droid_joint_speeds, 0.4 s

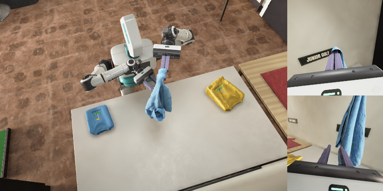R joints 123 22 -80 121 -137 75 87, 476 74 392, 89 46 -7, 46 -89 -1, 38. L joints 151 23 -94 62 98 -53 -150, 565 62 660, 91 -42 -8, -42 -91 0, 2. Torso joints 201. Base. Camera 1013 -99 1344, -49 7 -87, 26 96 -7

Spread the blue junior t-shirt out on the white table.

[-0.07, -0.12, 0.01, -0.20, -0.01, 0.04, 0.13, 0.73, 0.00, 0.00, 0.00, 0.00, 0.00, 0.00, 0.00, 1.00, 0.000, 0.000, 0.000, 0.000]
